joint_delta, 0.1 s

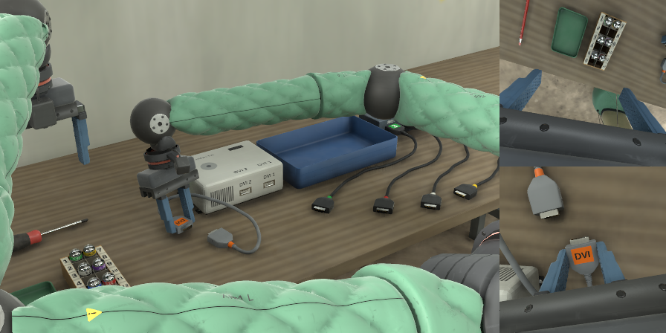R joints 91 0 -88 77 104 -97 -111, 715 275 28, -24 -4 -97, -16 99 0, 39. L joints 153 73 -132 107 111 -104 30, 621 542 275, 0 0 -100, 0 -100 0, 110. Torso joints 454. Camera -217 787 682, 72 -53 -45, -60 -80 -3

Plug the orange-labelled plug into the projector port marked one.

R509511507516517515605490 L501499500499501499500500 T499
